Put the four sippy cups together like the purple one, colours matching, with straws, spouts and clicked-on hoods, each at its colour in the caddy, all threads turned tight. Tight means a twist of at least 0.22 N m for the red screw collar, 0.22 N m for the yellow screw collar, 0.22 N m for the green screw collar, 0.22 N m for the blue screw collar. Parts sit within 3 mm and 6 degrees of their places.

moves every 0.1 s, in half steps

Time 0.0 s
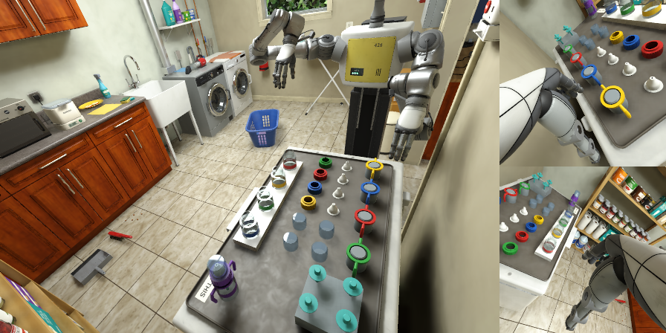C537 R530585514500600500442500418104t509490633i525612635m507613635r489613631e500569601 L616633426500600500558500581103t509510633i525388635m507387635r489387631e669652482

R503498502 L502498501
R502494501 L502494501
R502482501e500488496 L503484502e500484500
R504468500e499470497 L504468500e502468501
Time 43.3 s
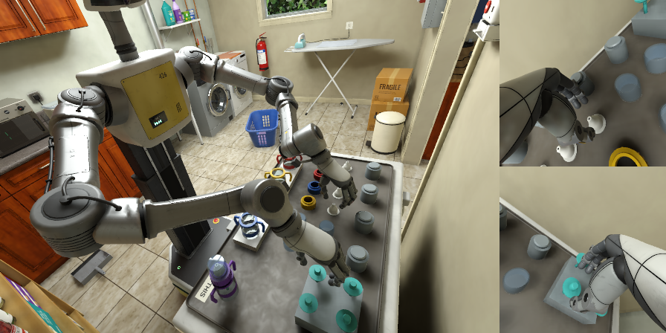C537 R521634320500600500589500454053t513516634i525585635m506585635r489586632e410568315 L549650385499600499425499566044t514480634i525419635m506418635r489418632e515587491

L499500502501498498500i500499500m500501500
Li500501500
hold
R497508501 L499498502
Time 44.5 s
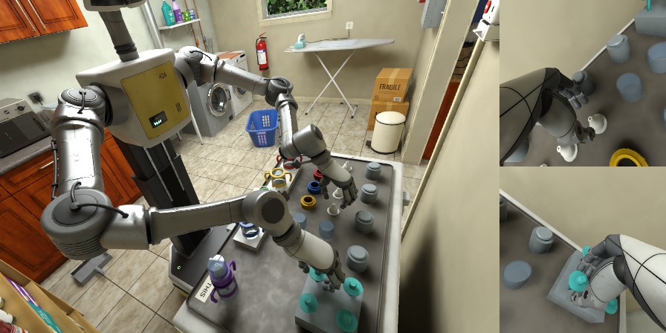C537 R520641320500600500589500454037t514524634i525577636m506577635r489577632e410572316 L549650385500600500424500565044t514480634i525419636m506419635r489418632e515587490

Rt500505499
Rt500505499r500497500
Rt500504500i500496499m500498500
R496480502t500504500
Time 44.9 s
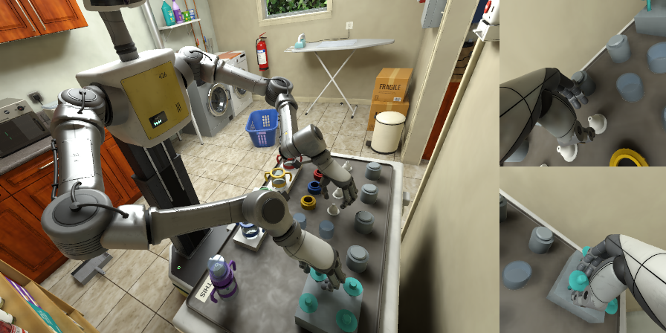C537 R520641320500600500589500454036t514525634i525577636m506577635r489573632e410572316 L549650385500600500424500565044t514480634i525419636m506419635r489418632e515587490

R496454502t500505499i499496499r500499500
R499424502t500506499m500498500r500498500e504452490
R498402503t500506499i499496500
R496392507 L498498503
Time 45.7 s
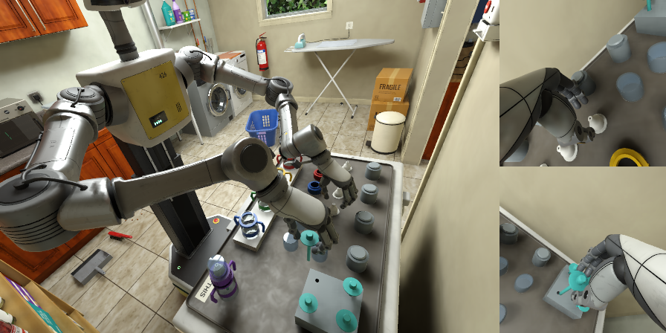C537 R516612325501600499591499459035t514525634i525577636m506576636r489570632e403555310 L549650385500600500424500565044t514480634i525419636m506419635r489418632e515587490

R423498579501448503500
R423502582502440501500
R423506582502438501500
R425504583502440501500
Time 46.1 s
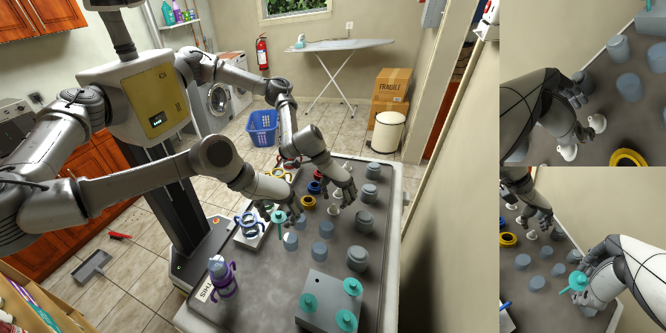C537 R498611343501600499600499501035t514525634i525577636m506576636r489570632e391551306 L549650385500600500424500565044t514480634i525419636m506419635r489418632e515587490

R423504582502440504500
R423504582502438504500e475472494
R425502583502438501500e480470497
R434502572502446501500
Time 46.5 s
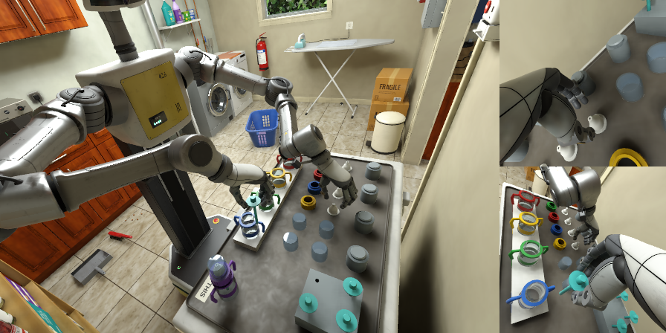C537 R483612360500600499590500543035t514525634i525577636m506576636r489570632e384546305 L549650385500600500424500565044t514480634i525419636m506419635r489418632e515587490

R449502555502456501500
R469502535503472502500
R487500518
hold
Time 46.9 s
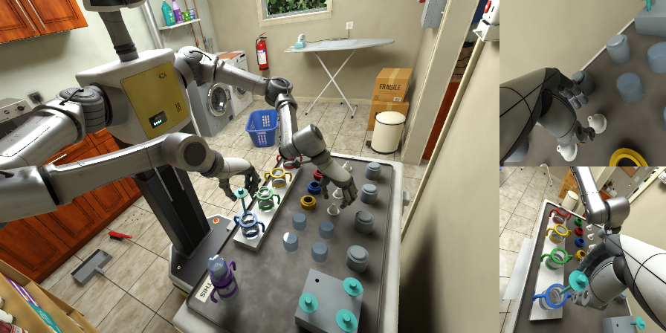C537 R476612367500600500579500561035t514525634i525577636m506576636r489570632e383544305 L549650385500600500424500565044t514480634i525419636m506419635r489418632e515587490

hold
R500526500503500499500t500505499i500495499 L498516503
R501556498504498498500t500505499 L498534503
R500578500t500505499 L497546501
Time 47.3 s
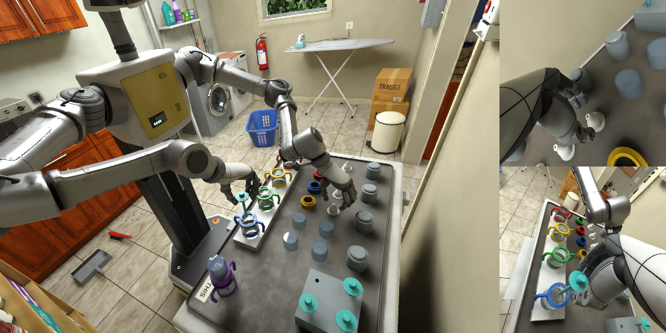C537 R476618367500600502579499562035t514525634i525577636m506576636r489570632e383548305 L549654386500600500424500565044t514480634i525419636m506419635r489418632e514589490

R500586500501500498500t500506499 L499542502t500499500i500502500m500502500r500502500
R498578503t500506499 L499530502t501496500i500506500m500505500r500506500
R498558503t500504499i500497499 L499514502t501493501i500509500m500508500r500509500
R498536503t500501500i500499500m500499500 Lt502490501i500510500m500510500r500510500
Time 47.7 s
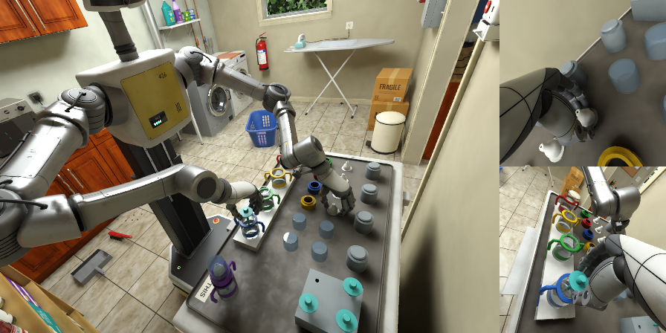C537 R476634367501600503579498562035t514525634i525576636m506576636r489570632e384559306 L549661385500600500424500565035t514476634i525425636m506424635r489424632e512593488

R498520503t500499500i500501500m500501500 Lt502490500i500506500m500507500r500506500
Rr500501500 Lt501496500i500506500m500505500r500506500
Rt500499500i500501500m500502500r500502500 Lt500498499i500502499m500501499r500506500
R499498502t500499500i500501500r500502500 Lt500495498i500503499m500502499
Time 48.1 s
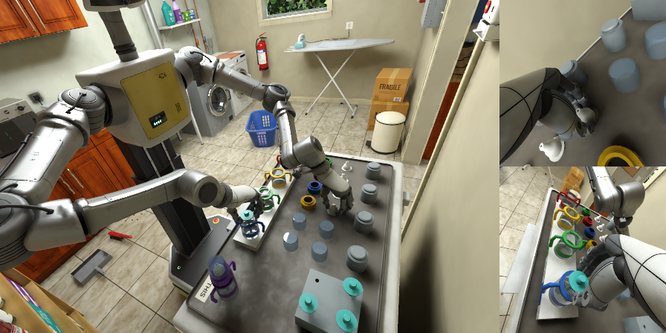C537 R476636367501600502579498562038t514523634i525578636m506577636r489571632e384561306 L549661385500600500424500565024t515471635i525432636m506430636r489433632e512593488

Rt500497500i500503500m500503500r500504500 L498494503i500501499m500501499
Rt499494500i500507500m500506500r500508500 L498474503i499502499m500502499r500502500e508482498
Rt499492500i500509500m500509500r500514500 L496448502e515470502
Rr500512500 L480426497501506498500t500496500i499503500e518462504
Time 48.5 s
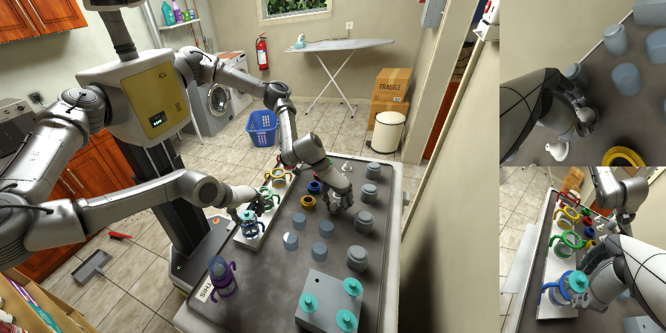C537 R476636367501600502579498562051t513518634i525585636m506584636r489581632e384561306 L549656385500600500424500565023t515470634i525431635m506429635r489436632e513590489

R498496503i499503500 L459418491501514498500e519460507
R500474500 L431430486500522500500e516466505
R504452493500502500500 L411450480500526500500t500495499i500505499m500501500
R519452465500512500500 L402462477502528501500m500502500r500501500
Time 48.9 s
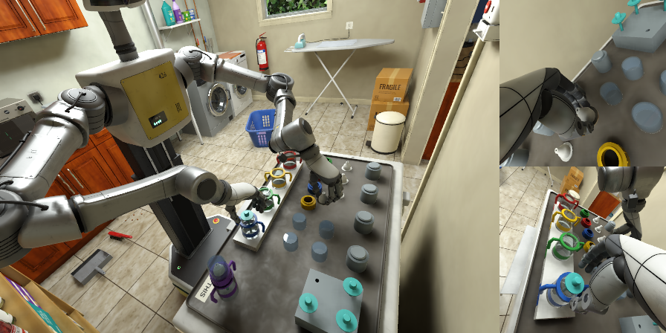C537 R477632366501600502579498561057t513515634i524588636m506587636r489588632e384558305 L536642382501600500433501574022t515469634i525431636m506431635r489436632e517584491

R537468436500524500500e499474497 L400464475501530503500t500494498i500506498
R547488416500538500500e504492500 L400464475501530503500t500494499
R550502411499546502500t500502500i500498500m500498500r500498500 L402466477500528500500t500494499
R551508410497550501500t500505500 L402466477500528500500
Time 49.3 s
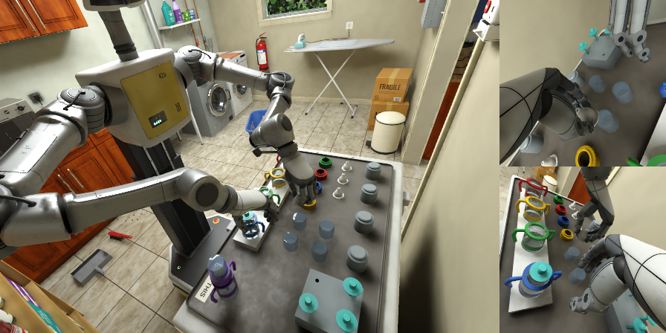C537 R486628350501600503591498540056t513515634i524587636m506587636r489587632e384555305 L516635377501600500450501587021t515470634i525432635m506432635r489437632e517581488

R551508410498552499500t501507499i500497499m500498499 L401466478500530500500
R551510410498552499500t500501500i500499500 L399470477501530503500e500482462
R551508410497552501500t500497500 L397476476501528503500e496486457
R551508410497552501500 L397484476501528503500e491494454
